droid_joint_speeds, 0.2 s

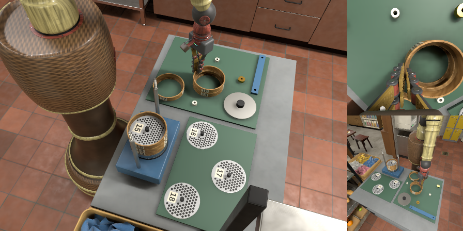R joints 7 42 21 103 0 13 -38, 541 -63 65, 0 0 -100, 52 -85 0, 2. Torso joints 427. Base. Camera 329 -854 959, 7 54 -84, 99 -14 0

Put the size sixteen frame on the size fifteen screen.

[0.00, -0.12, -0.02, 0.07, 0.00, 0.07, 0.00, 1.00, 0.000, 0.000, 0.000, 0.00]
